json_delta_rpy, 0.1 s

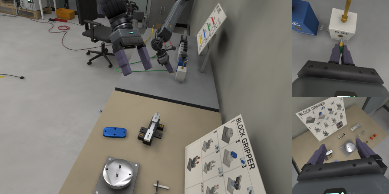R 414 -508 1240, 64 -31 -70, -26 -95 18, 94. L 370 184 880, 59 16 -79, 25 -97 -1, 14. Base. Camera 625 -1010 1556, -25 75 -62, 90 41 13

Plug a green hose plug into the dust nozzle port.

{"left": {"position": {"x": 0.3, "y": 1.4, "z": 0.5}, "grip": 0.00}}
